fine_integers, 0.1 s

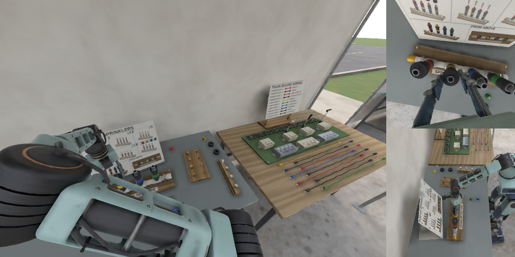R 464 349 165, 1 1 -100, 46 -89 0, 45. Base. Camera 0 105 754, 74 -27 -62, -34 -94 0
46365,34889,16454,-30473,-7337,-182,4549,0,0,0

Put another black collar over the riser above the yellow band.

46480,34962,16262,-30426,-7325,-67,5869,-6,-4,0
